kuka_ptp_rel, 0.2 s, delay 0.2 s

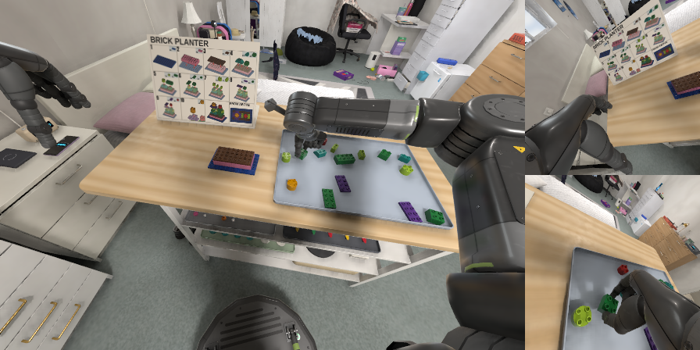R joints 111 41 -105 100 62 -94 112, 573 -251 41, 0 0 -100, 62 -79 0, 13, tips 15 27 124, 15 66 125, 7 43 64, -10 41 57, -22 41 52. L joints 98 50 -43 109 71 -111 46, 497 260 262, 0 -1 -100, -100 0 0, 96, tips 15 12 123, 21 -106 124, 4 -106 125, -13 -107 122, -28 -104 102. Torso joints 172. Base. Head -11 40. Camera 166 -17 447, 62 -15 -77, -20 -98 4

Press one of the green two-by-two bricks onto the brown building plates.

R: PTP_REL {A1 3.75, A2 -1.44, A3 2.30, A4 -0.76, A5 3.09, A6 -1.22, A7 -5.14}
R: GRIP(0.0)
